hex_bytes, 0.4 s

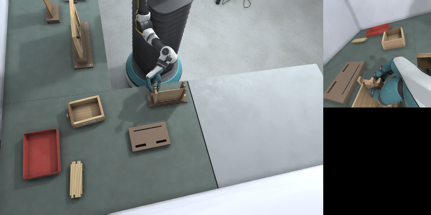R 92 1154 607, 19 57 -80, -98 3 -21, 8, tips 16 33 124, 24 57 125, 6 56 126, -10 41 60, -21 40 55. Base. Camera 2078, 10 91 39, 99 -11 0

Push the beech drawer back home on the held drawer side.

7F77E38067D780D7C3FFF800800800800800800800800800800800800800800800800800800
